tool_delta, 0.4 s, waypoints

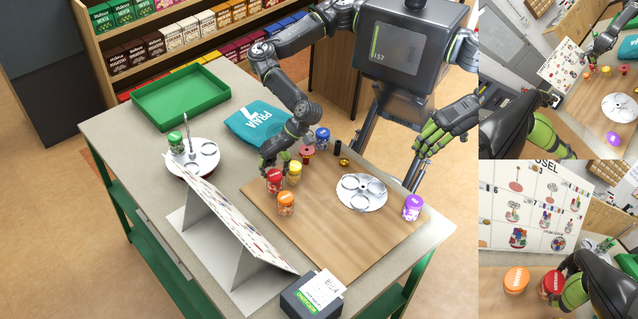R 50 1030 909, 2 98 -18, -99 0 -11, 27, tips 15 17 124, 15 74 126, 6 44 69, -9 40 61, -21 40 56. L 429 754 742, 0 100 0, 98 -1 21, 96, tips 15 12 123, 21 -106 124, 4 -106 125, -13 -107 122, -28 -104 102. Base. Camera 1955, -4 73 69, 100 6 0

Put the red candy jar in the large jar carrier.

R457551444499500505485t501515498i502485498m500500495r499501495l500501497 L501500500500500500500 B500500500
